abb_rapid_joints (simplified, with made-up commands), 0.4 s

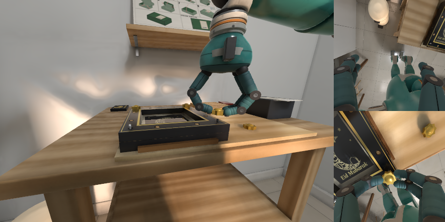R joints 89 84 -44 140 101 -96 -154, 353 -223 865, 0 0 -100, -60 -80 0, 19, tips 0 -20 130, 12 17 131, -12 15 131. L joints 149 83 -76 120 -50 103 -15, 359 192 1070, 0 0 -100, 0 -100 0, 126, tips 0 75 145, 12 -74 147, -12 -74 147. Torso joints 353. Base. Camera 178 -35 926, 91 -36 -22, -37 -93 0
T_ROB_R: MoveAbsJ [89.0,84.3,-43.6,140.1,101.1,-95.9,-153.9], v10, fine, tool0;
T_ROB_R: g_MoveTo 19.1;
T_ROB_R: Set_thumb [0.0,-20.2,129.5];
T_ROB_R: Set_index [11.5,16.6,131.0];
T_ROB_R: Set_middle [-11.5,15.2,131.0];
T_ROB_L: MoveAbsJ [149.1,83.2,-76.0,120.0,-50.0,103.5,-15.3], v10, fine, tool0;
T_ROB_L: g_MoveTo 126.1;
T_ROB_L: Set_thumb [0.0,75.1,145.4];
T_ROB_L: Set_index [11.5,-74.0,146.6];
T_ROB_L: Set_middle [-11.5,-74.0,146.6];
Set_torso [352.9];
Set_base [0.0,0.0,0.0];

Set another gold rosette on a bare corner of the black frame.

T_ROB_R: MoveAbsJ [86.5,84.1,-44.8,140.5,97.8,-94.3,-154.3], v50, fine, tool0;
T_ROB_R: g_MoveTo 4.1;
T_ROB_R: Set_thumb [0.0,-12.4,126.3];
T_ROB_R: Set_index [11.5,8.7,126.9];
T_ROB_R: Set_middle [-11.5,8.3,127.7];
Set_base [0.1,0.0,0.0];
